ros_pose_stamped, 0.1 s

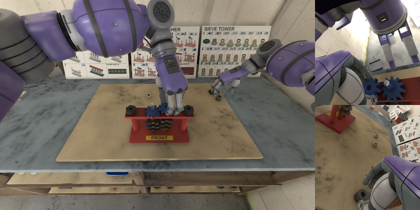R 616 -314 56, -1 0 -100, 15 99 0, 34, tips 15 23 124, 24 71 125, 6 72 125, -10 40 66. L 430 -29 161, 1 0 -100, 91 42 1, 35, tips 15 -23 124, 23 -72 125, 6 -73 125, -10 -43 56. Base. Head 0 45. Camera 187 0 407, 71 0 -71, 0 -100 0
right_pose: {position: {x: 0.6161, y: -0.3142, z: 0.0565}, orientation: {x: -0.075, y: -0.997, z: -0.001, w: 0.003}}
right_gripper: {position: 0.0337}
right_thumb: {thumb_x: 0.0152, thumb_y: 0.0228, thumb_z: 0.1239}
right_index: {index_x: 0.0236, index_y: 0.0711, index_z: 0.1252}
right_middle: {middle_x: 0.0063, middle_y: 0.0717, middle_z: 0.1252}
right_ring: {ring_x: -0.0100, ring_y: 0.0401, ring_z: 0.0663}
left_pose: {position: {x: 0.4304, y: -0.0289, z: 0.1614}, orientation: {x: 0.539, y: 0.842, z: 0.002, w: 0.002}}
left_gripper: {position: 0.0347}
left_thumb: {thumb_x: 0.0151, thumb_y: -0.0228, thumb_z: 0.1240}
left_index: {index_x: 0.0229, index_y: -0.0724, index_z: 0.1251}
left_middle: {middle_x: 0.0059, middle_y: -0.0726, middle_z: 0.1245}
left_ring: {ring_x: -0.0099, ring_y: -0.0430, ring_z: 0.0559}
base: {forward: 0.0000, left: 0.0000, turn_left: 0.000}
head: {pan: -0.001, tilt: 0.786}

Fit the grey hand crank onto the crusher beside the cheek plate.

right_pose: {position: {x: 0.6171, y: -0.3142, z: 0.0405}, orientation: {x: -0.075, y: -0.997, z: -0.001, w: 0.002}}
right_gripper: {position: 0.0231}
right_thumb: {thumb_x: 0.0152, thumb_y: 0.0298, thumb_z: 0.1239}
right_index: {index_x: 0.0236, index_y: 0.0631, index_z: 0.1252}
right_middle: {middle_x: 0.0063, middle_y: 0.0637, middle_z: 0.1252}
right_ring: {ring_x: -0.0100, ring_y: 0.0401, ring_z: 0.0664}
left_pose: {position: {x: 0.4304, y: -0.0289, z: 0.1554}, orientation: {x: 0.539, y: 0.842, z: 0.002, w: 0.002}}
left_gripper: {position: 0.0201}
left_thumb: {thumb_x: 0.0173, thumb_y: -0.0486, thumb_z: 0.1160}
left_index: {index_x: 0.0224, index_y: -0.0595, index_z: 0.1221}
left_middle: {middle_x: 0.0050, middle_y: -0.0608, middle_z: 0.1207}
left_ring: {ring_x: -0.0099, ring_y: -0.0431, ring_z: 0.0560}
base: {forward: 0.0000, left: -0.0001, turn_left: 0.000}
